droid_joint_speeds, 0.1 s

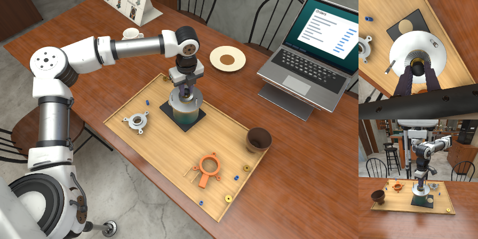R joints -54 107 91 93 72 88 -104, 771 52 916, 0 -1 -100, 91 -42 0, 24. Torso joints 556. Base. Camera 385 -250 1537, 38 34 -86, 64 -77 -2

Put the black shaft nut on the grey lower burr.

[0.00, -0.04, 0.04, 0.02, 0.04, -0.04, -0.01, 0.86, 0.000, 0.000, 0.000, 0.00]
